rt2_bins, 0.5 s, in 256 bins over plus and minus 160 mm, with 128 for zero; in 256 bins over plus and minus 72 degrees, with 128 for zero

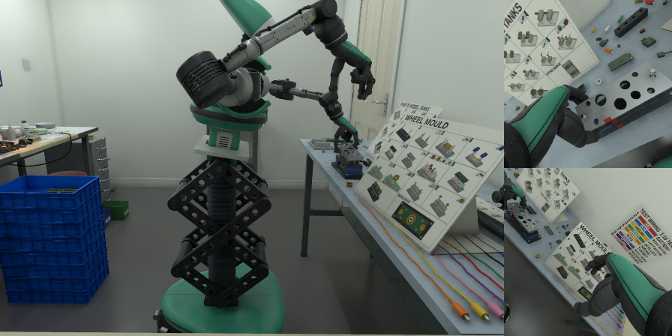R 331 -344 1125, 1 0 -100, 97 26 1, 68, tips 15 5 124, 23 88 125, 6 88 125, -10 40 66, -21 39 59. L 475 124 882, -12 0 -99, -99 -1 12, 46, tips 15 -14 124, 23 -78 125, 6 -71 124, -10 -43 56, -22 -42 51. Base. Camera 61 -1243 1164, 2 97 -26, 100 -2 2

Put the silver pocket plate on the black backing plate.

0 128 128 128 128 128 128 74 128 128 128 128 128 128 128 128 128 128 128 128 128 128 128 129 126 130 128 123 128 38 128 140 128 128 113 129 128 107 129 128 130 134 128 130 132 128 128 128
